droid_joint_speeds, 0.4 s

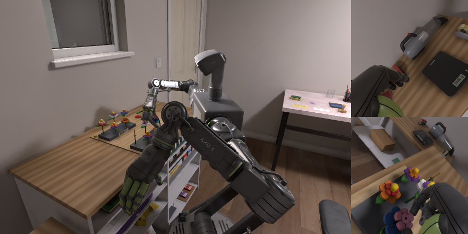R joints 116 95 -105 122 122 -74 -48, 314 -316 114, 1 2 -100, 28 96 2, 12, tips 17 28 106, 17 65 108, 7 44 66, -10 42 59, -21 41 53. L joints 83 93 -45 124 76 -107 62, 335 454 236, 0 0 -100, -77 -64 0, 96, tips 15 12 123, 21 -106 124, 4 -106 125, -13 -107 122, -28 -104 102. Torso joints 362. Base. Camera 297 882 637, -10 -91 -40, -99 10 1

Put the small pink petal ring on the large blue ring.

[-0.04, 0.05, -0.04, 0.04, -0.04, 0.10, -0.08, 1.00, 0.002, 0.004, 0.000, 0.002, -0.003, -0.004, 0.000, 0.000, -0.003, 0.000, 0.000, 0.000, -0.001, 0.002, -0.003, 0.00, 0.00, 0.00, 0.00, 0.00, 0.00, 0.00, 0.00, 0.000, 0.000, 0.000, 0.000, 0.000, 0.000, 0.000, 0.000, 0.000, 0.000, 0.000, 0.000, 0.000, 0.000, 0.000, 0.000, 0.000, 0.000, 0.000]
